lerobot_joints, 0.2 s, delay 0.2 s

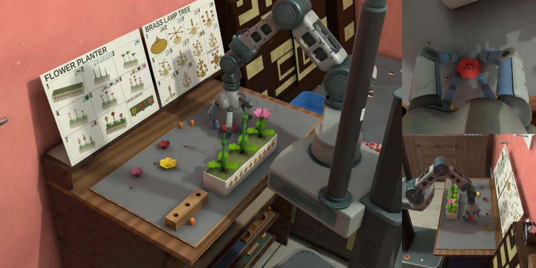R joints 58 -75 40 106 0 34 -25, 517 -23 32, 0 0 -100, 73 68 0, 69, tips 0 -44 157, 44 0 157, 0 44 157, -44 0 157. Torso joints 584. Camera -588 1130 1089, 61 -56 -57, -67 -74 1
{"j1.pos": 57.8, "j2.pos": -75.5, "j3.pos": 40.5, "j4.pos": 105.9, "j5.pos": -0.1, "j6.pos": 33.5, "j7.pos": -25.0, "grip.pos": 43, "thumb_x.pos": 0.0, "thumb_y.pos": -44.0, "thumb_z.pos": 157.1, "index_x.pos": 44.2, "index_y.pos": 0.0, "index_z.pos": 157.2, "middle_x.pos": 0.0, "middle_y.pos": 44.2, "middle_z.pos": 157.2, "ring_x.pos": -43.7, "ring_y.pos": 0.0, "ring_z.pos": 157.4, "t1.pos": 584.4}

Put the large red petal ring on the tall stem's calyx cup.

{"j1.pos": 57.8, "j2.pos": -75.5, "j3.pos": 40.6, "j4.pos": 105.9, "j5.pos": -0.1, "j6.pos": 33.3, "j7.pos": -25.0, "grip.pos": 33, "thumb_x.pos": 0.0, "thumb_y.pos": -34.0, "thumb_z.pos": 157.1, "index_x.pos": 34.2, "index_y.pos": 0.0, "index_z.pos": 157.2, "middle_x.pos": 0.0, "middle_y.pos": 34.2, "middle_z.pos": 157.2, "ring_x.pos": -38.7, "ring_y.pos": 0.0, "ring_z.pos": 157.4, "t1.pos": 584.5}
